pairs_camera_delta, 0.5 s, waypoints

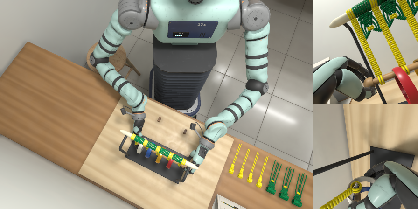R -70 178 970, 30 79 -53, -25 61 76, 65, tips 13 0 104, 17 77 105, 4 79 105. L 121 256 923, -54 62 57, 13 -60 79, 18, tips 13 -24 104, 19 -54 105, 3 -55 105. Base. Camera 1895, 0 -30 -95

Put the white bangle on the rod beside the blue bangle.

R: position x=+0 y=+2 z=+8 grip=-15 thumb thumb_x=+0 thumb_y=+12 thumb_z=+0 index index_x=+0 index_y=-8 index_z=+0 middle middle_x=+0 middle_y=-4 middle_z=+0 | L: position x=-11 y=-5 z=+2 rotation rx=+0.0 ry=+0.0 rz=+0.1 grip=-15 thumb thumb_x=+1 thumb_y=-11 thumb_z=-3 index index_x=-1 index_y=+8 index_z=-3 middle middle_x=+0 middle_y=+4 middle_z=-1 | base forward=+0 left=+0 turn_left=+0.0
